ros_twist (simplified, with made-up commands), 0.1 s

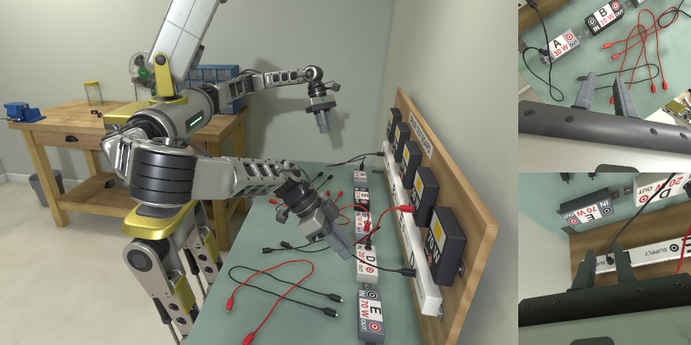R 531 -207 1012, 67 -6 -74, 9 100 0, 27. L 452 390 1083, 31 -31 -90, -72 -70 0, 27. Base. Camera 491 -785 1474, -22 87 -44, 97 24 -3

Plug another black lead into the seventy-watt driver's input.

right_twist: {linear: {x: -0.114, y: 0.029, z: -0.171}, angular: {x: 0.00, y: 0.02, z: -0.18}}
right_gripper: {position: 0.027}
left_twist: {linear: {x: 0.000, y: 0.000, z: 0.000}, angular: {x: 0.00, y: 0.00, z: 0.00}}
left_gripper: {position: 0.027}
cmd_vel: {linear: {x: 0.000, y: 0.000}, angular: {z: 0.00}}
